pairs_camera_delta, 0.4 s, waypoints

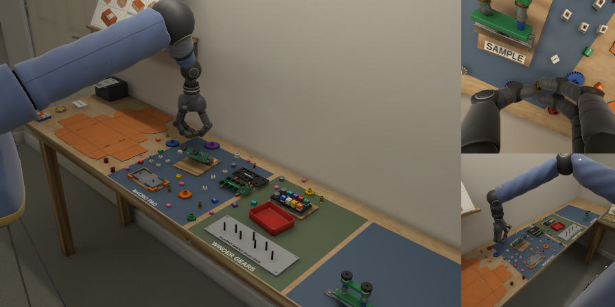R -143 -71 1851, -1 87 49, -94 -17 28, 0, tips 0 -13 159, 15 11 160, -15 9 159. Base. Camera 1699, 1 -87 -49

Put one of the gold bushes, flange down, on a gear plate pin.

position x=+16 y=-37 z=-91 rotation rx=-0.6 ry=-0.3 rz=+0.5 grip=-1 thumb thumb_x=+0 thumb_y=+2 thumb_z=-1 index index_x=+0 index_y=-2 index_z=-1 middle middle_x=+0 middle_y=+0 middle_z=+0 | base forward=+0 left=+0 turn_left=+0.0
